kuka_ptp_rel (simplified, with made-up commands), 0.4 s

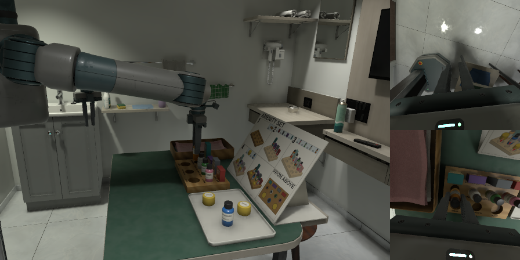R joints 79 25 -92 78 82 -82 76, 690 -142 88, -1 0 -100, -38 -92 0, 29. L joints 64 77 -79 138 -104 85 -27, 380 376 132, 0 0 -100, 100 4 0, 22. Torso joints 786. Base. Camera -16 -1094 525, 57 77 -28, 81 -59 2

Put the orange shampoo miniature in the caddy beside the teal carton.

R: PTP_REL {A1 -0.59, A2 -0.29, A3 -0.29, A4 -0.67, A5 -0.45, A6 0.78, A7 -0.25}
R: GRIP(25.1)
